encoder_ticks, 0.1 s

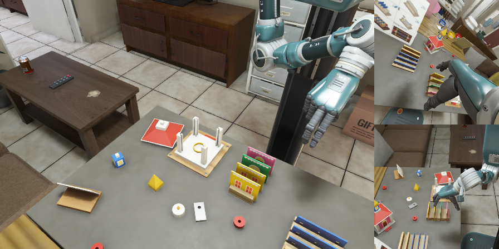R joints 1 -11 -76 115 -40 -110 57, 244 198 983, 0 0 -100, 100 0 0, 96, tips 15 -12 123, 24 105 124, 6 106 125, -10 40 67, -22 39 60. Torso joints 840. Base. Camera 788 326 1425, -48 -55 -68, -75 67 -1
2057,1926,1180,3354,1590,800,2696,96,15,-12,123,24,105,124,6,106,125,-10,40,67,-22,39,60,840,0,0,2048

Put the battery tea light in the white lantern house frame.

2057,1927,1180,3355,1589,800,2696,96,15,-12,123,24,105,124,5,106,125,-10,40,67,-21,39,60,840,6,12,2048
